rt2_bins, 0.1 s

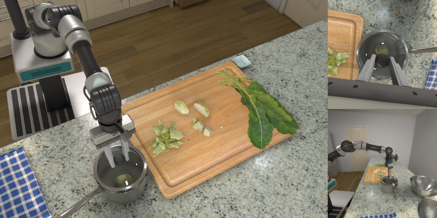R 137 -682 1068, 2 -10 -99, -99 -17 0, 40. Camera 51 -1300 2069, 23 59 -77, 94 -35 1

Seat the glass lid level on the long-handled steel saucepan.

0 128 128 125 128 128 128 192
